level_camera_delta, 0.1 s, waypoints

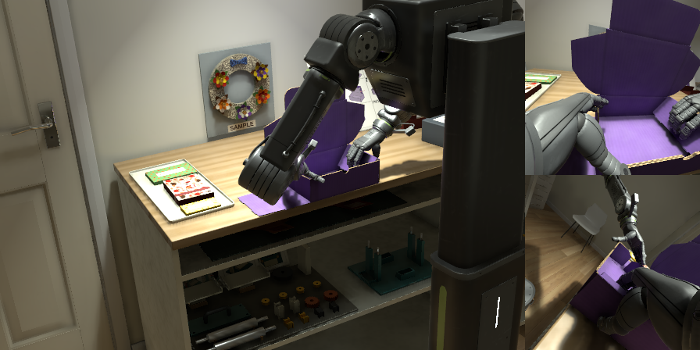R 249 725 1675, -17 98 -9, -88 -19 -44, 39, tips 12 15 104, 18 66 105, 3 68 105, -10 68 102, -23 66 91. L 83 687 1586, 60 64 47, 56 7 -82, 81, tips 12 30 90, 18 -103 97, 4 -104 97, -11 -105 93, -24 -101 75. Base. Camera 1597, -3 40 92, 100 7 0

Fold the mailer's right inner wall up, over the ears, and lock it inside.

R503503502500500499483t501511498i500491499m500495500r500498500l500496500 L501501499499500499500t499499501i500497496m496498499r502505502l500500500 B500500500
